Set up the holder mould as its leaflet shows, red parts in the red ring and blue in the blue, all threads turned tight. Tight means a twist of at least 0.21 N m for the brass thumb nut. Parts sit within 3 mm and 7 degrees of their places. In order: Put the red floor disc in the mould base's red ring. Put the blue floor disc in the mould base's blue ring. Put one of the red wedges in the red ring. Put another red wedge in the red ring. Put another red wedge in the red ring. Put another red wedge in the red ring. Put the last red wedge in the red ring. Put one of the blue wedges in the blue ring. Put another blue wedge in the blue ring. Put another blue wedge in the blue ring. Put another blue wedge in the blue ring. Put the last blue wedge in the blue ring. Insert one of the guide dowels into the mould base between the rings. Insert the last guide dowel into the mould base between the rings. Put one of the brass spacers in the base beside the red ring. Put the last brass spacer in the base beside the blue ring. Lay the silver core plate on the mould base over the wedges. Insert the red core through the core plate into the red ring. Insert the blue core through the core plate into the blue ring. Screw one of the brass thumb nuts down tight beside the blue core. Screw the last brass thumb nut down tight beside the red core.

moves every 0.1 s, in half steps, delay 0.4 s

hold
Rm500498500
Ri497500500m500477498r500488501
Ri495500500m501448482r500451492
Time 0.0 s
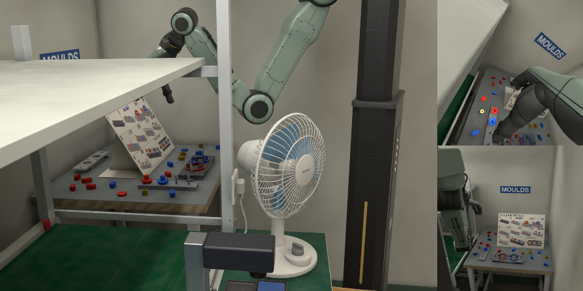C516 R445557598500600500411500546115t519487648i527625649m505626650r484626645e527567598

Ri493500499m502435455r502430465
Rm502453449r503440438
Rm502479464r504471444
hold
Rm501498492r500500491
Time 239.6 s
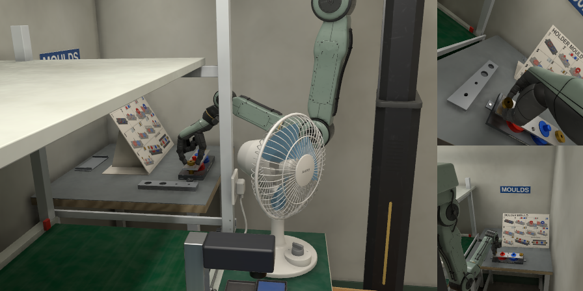C516 R471624641496600500402497520018t518530648i520583650m509553578r486551570e579591604

R534502489500490500500m500500503r500500502
R527500474500490500500i501493499m500501502
R513500462500488500500i501492499
R495502453497486499500i501492500
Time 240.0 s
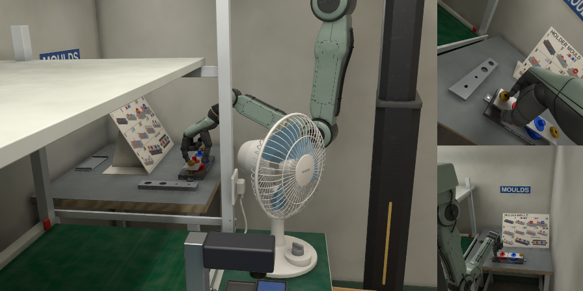C516 R477623645497600500401497514023t519528648i519589650m508552587r487548578e582591603

R476502458499486498500
R463502476500486500500i499502501
R461500502498488501500i499505501
R464500520498490501500i499506501
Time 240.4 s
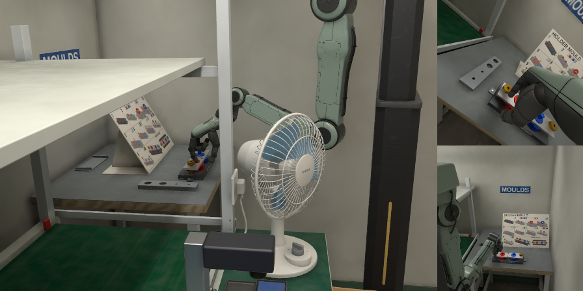C516 R482623641496600501400496508019t519528648i520580649m508552590r487548580e586591601

R475498533500490500500i498508501
R488498546502492499500i497509501
R505500547500492500500i498503500
R521500537500490500500
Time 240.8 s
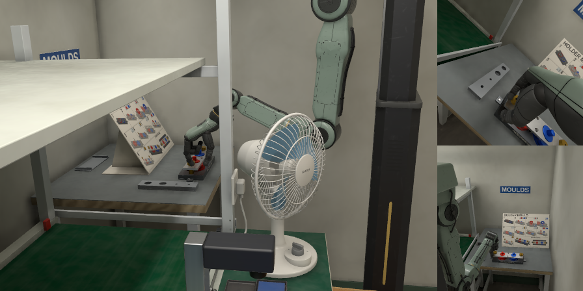C516 R475624636497600499400497498018t519528648i521577649m508553590r487548580e580591605

R530500520500490500500i499498499
R534500501500490500500i500497499
R531500486500490500500i500496499
R525502473500490500500i500493499
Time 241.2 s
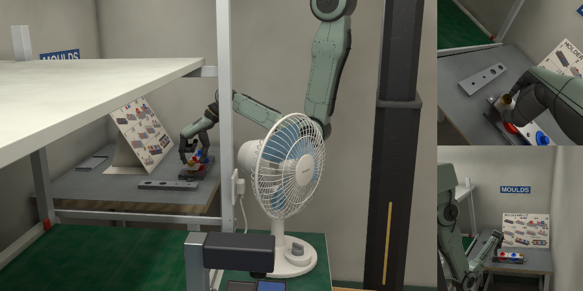C516 R474624645497600499400497491023t519528648i519588651m508553590r487548580e575590608

R512502458499488498500i500491499
R496502444497484499500i500493499
R476502458499484498500i499501501
R462504481499488498500i499504501
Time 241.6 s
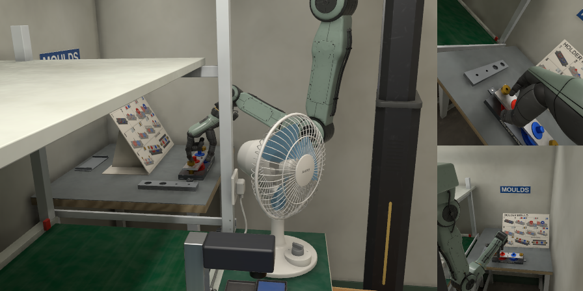C516 R480623647496600500401496485024t519528648i519590650m508553590r487548580e579590606

R460502507500490500500i499504501
R465500522500490500500i498507501
R474498536500490500500i497508501
R487500544500490500500
